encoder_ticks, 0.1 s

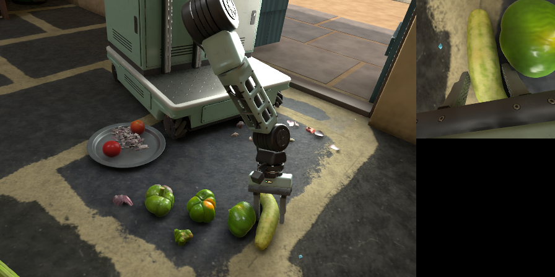R joints 37 109 37 74 33 -38 146, 751 -227 25, 42 -18 -89, -77 -59 -24, 56. Torso joints 241. Camera 1117 -755 687, -65 51 -57, 56 82 9
2471,3292,2468,2889,2420,1620,3708,56,241

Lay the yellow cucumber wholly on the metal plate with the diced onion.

2471,3292,2468,2890,2420,1620,3708,51,241
